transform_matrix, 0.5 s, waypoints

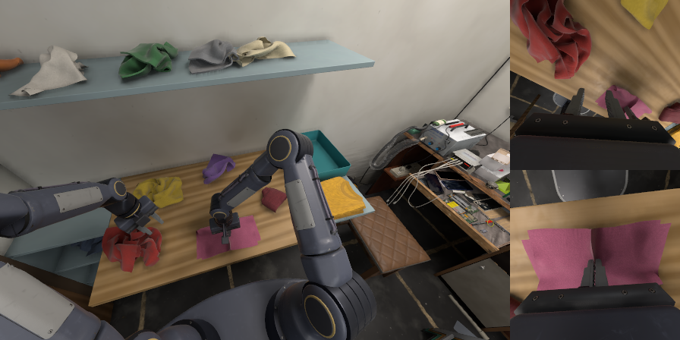R 409 -4 806, 0 0 -100, 1 100 0, 2. L 448 243 941, 0 -17 -98, 56 -82 14, 39. Base. Camera 50 -21 1572, 65 -19 -73, -28 -96 0
right matrix: -1.000 0.010 0.003 0.409 0.010 1.000 0.000 -0.004 -0.003 0.000 -1.000 0.806; gripper: 0.002
left matrix: 0.829 0.559 0.000 0.448 0.551 -0.816 -0.174 0.243 -0.097 0.144 -0.985 0.941; gripper: 0.039
base: 0.000 0.000 0.000

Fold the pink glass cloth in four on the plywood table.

right matrix: -1.000 0.010 0.002 0.409 0.010 1.000 -0.001 -0.005 -0.002 -0.001 -1.000 0.859; gripper: 0.001
left matrix: 0.829 0.559 0.000 0.448 0.551 -0.816 -0.174 0.242 -0.097 0.145 -0.985 0.941
